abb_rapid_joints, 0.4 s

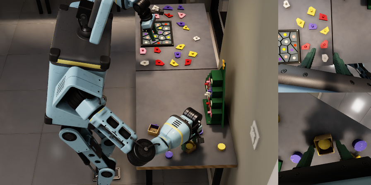R joints 68 37 -70 88 63 -86 97, 491 -225 36, 0 0 -100, -77 -64 0, 63. L joints 111 96 -104 135 76 -67 26, 347 398 202, 33 -9 -94, -25 -97 0, 51. Torso joints 491. Base. Camera 283 -1342 1639, -1 67 -74, 100 -1 -3
T_ROB_R: MoveAbsJ [68.4,37.1,-69.7,88.1,62.5,-86.4,97.0], vmax, fine, tool0;
T_ROB_R: g_MoveTo 62.6;
T_ROB_L: MoveAbsJ [111.3,96.0,-104.4,134.7,75.9,-67.5,26.3], vmax, fine, tool0;
T_ROB_L: g_MoveTo 50.7;
Set_torso [490.9];
Set_base [0.0,0.0,0.0];

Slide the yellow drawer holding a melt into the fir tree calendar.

T_ROB_R: MoveAbsJ [68.3,37.1,-69.7,88.1,62.5,-86.4,97.0], vmax, fine, tool0;
T_ROB_R: g_MoveTo 43.6;
